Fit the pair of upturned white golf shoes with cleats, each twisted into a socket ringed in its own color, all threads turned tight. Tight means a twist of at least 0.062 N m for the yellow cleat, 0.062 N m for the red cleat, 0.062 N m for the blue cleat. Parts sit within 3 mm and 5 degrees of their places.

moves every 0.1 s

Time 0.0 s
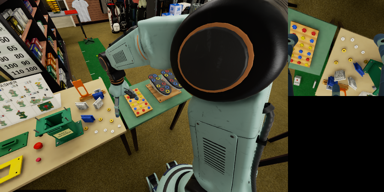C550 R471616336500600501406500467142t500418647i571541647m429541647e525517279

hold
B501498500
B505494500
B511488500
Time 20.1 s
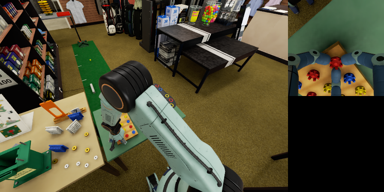C550 R458689311500600500419500559021t500481633i516509633m485509633e489548295

Rt500508495i490494493m510494493
R500498501t500507496
R500495501
R500489500500495500500
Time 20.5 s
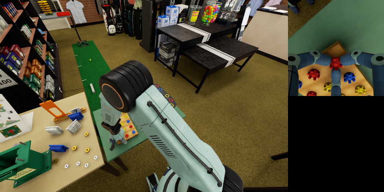C550 R459688311500600500419500559018t500482631i515508631m486508631e490547295

R500480500500485500500
R502470501500479500500
R505460504499477500500
R511455509499476500500
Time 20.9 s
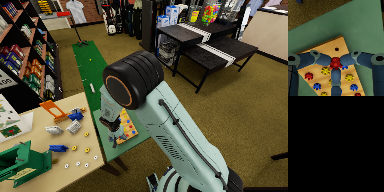C550 R460676312500600500406500535018t500482631i515508631m486508631e496538291

R518454515500476500500
R526460521500477500500
R533468527499477500500
R538477530499476499500
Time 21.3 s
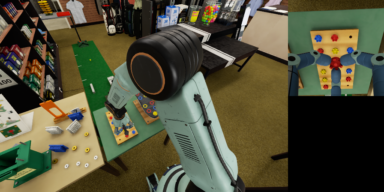C550 R470659321499600500400499500018t500482631i515508631m486508631e511527289

R540483533500476499500
R541489533500477500500
R543492534500476500500
R543495534501476500500
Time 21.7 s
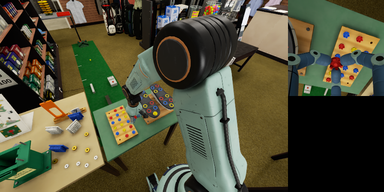C550 R488653335499600499406499465018t500482631i515508631m486508631e521524291

R542498534501476500500
R537500530501476499500
R530502524501476499500
R522502518500476499500
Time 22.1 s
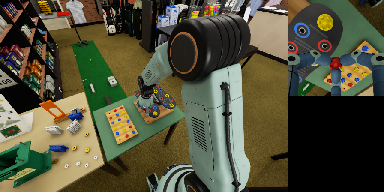C550 R505653348499600500425500434018t500482631i515508631m486508631e528525296

R514502512500477500500
R507501507501483500500
R503500502501492499500
hold
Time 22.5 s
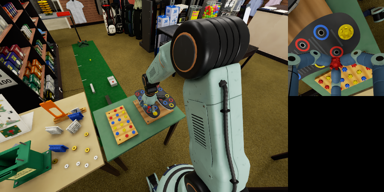C550 R509653351500600500443500418018t500482631i515508631m486508631e529526298

hold
hold
R500508499t500508496i488495493m510494494
R501516499t500508495i488494492m510493493
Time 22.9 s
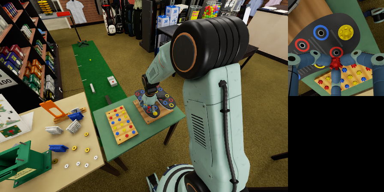C550 R509654351500600500443500418018t500482631i515508631m486508631e529526299

R501516499
R500513499m511493493
R500510500
R500508500500501500500
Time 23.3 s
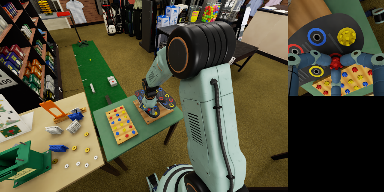C550 R509660351500600500443500418018t500482631i515508631m486508631e528529302

R500504500500507500500
R500500500500516500500
R500497500499527498500
R499493500499536496500
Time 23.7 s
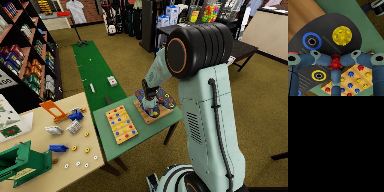C550 R509661351501600499425501434018t500482631i515508631m486509632e527530303

R499493500500544495500
R499495500501551495500
R499496500502554496500m511492491
R499497501503556498500i489496492m511492490
